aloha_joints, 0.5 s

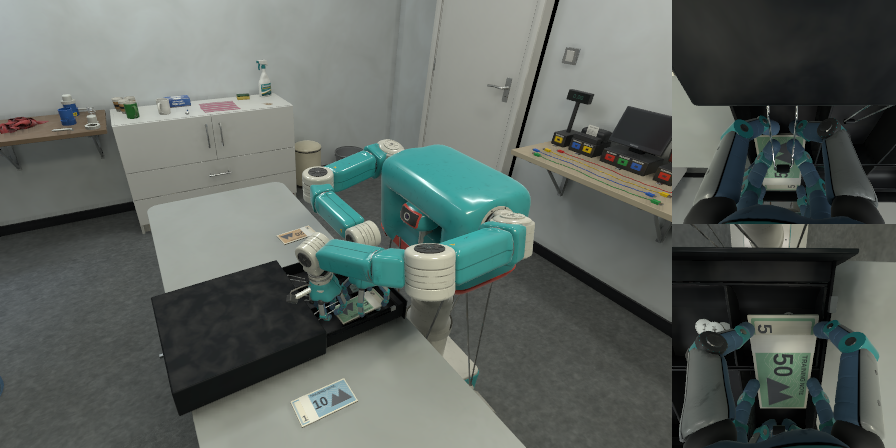R joints 96 7 -75 84 94 -87 46, 344 103 78, -10 0 -100, 66 75 -6, 84, tips 0 -49 123, 49 0 123, 0 49 124, -52 0 124. L joints 99 39 -92 89 -68 79 22, 451 102 79, -21 0 -98, 73 -67 -15, 19, tips 0 17 122, 16 0 122, 0 -15 121, -14 0 121. Torso joints 327. Base. Camera 780 798 824, -37 -77 -52, -90 43 2
[1.730, 0.686, -1.603, 1.552, -1.183, 1.378, 0.391, 0.15, 0.000, 0.017, 0.122, 0.016, 0.000, 0.122, 0.000, -0.015, 0.121, -0.014, 0.000, 0.121, 1.674, 0.129, -1.305, 1.460, 1.641, -1.523, 0.803, 0.67, 0.000, -0.049, 0.123, 0.049, 0.000, 0.123, 0.000, 0.049, 0.124, -0.052, 0.000, 0.124, 0.327, 0.000, 0.000, 0.000]

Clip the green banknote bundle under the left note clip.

[1.755, 0.719, -1.584, 1.562, -1.160, 1.413, 0.381, 0.23, 0.000, 0.024, 0.122, 0.023, 0.000, 0.122, 0.000, -0.022, 0.122, -0.021, 0.000, 0.121, 1.682, 0.143, -1.293, 1.458, 1.651, -1.536, 0.791, 0.55, 0.000, -0.031, 0.121, 0.019, 0.000, 0.117, 0.000, 0.019, 0.118, -0.022, 0.000, 0.119, 0.327, 0.000, 0.000, 0.000]
